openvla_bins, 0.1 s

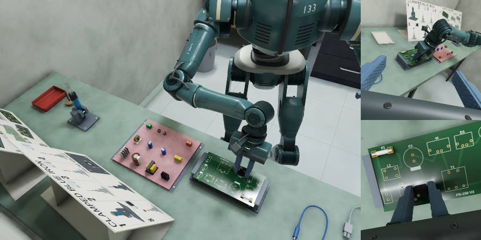R 192 158 818, -10 83 54, -85 -35 39, 24. L 498 -22 671, -93 34 12, -21 -78 59, 110. Base. Camera 1562, -8 -67 -74

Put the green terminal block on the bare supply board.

127 126 127 128 128 128 76 128 128 128 128 128 128 255 128 128 128
